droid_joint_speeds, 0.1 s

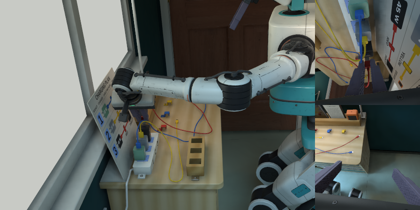R joints 120 81 -67 137 -65 95 -125, 327 -250 278, 46 23 -85, 19 -97 -16, 128. L joints 96 67 -94 70 128 -82 105, 525 367 125, 14 -60 -79, 97 22 0, 15. Torso joints 235. Camera 34 1361 709, 36 -82 -44, -93 -35 -10

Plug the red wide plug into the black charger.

[0.00, 0.05, 0.01, 0.01, 0.02, 0.00, -0.03, 0.00, 0.50, 0.19, -0.16, 1.25, -1.37, 0.48, 0.86, 1.00, 0.001]
